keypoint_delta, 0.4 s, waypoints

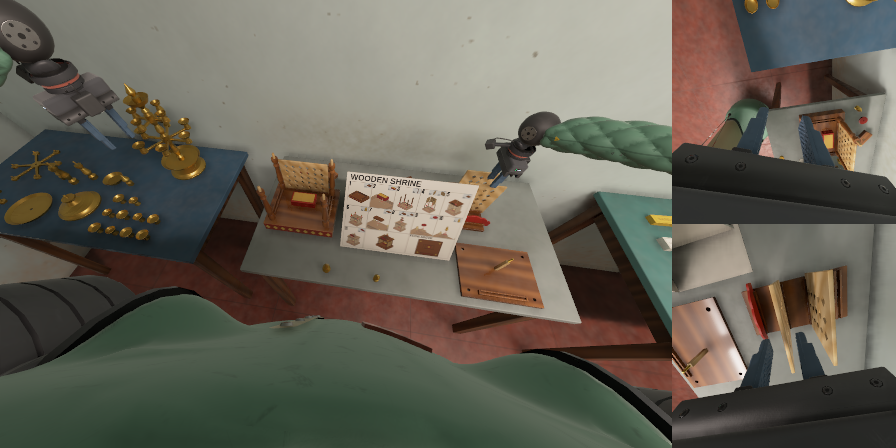R 563 606 547, 0 100 0, 15 0 99, 30. L -528 358 459, 0 100 0, 52 0 86, 40. Base. Head 9 59. Camera 1590, 0 86 52, 100 0 0

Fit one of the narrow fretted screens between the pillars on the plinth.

R497544501500501500500501500 L500500500 B500500500
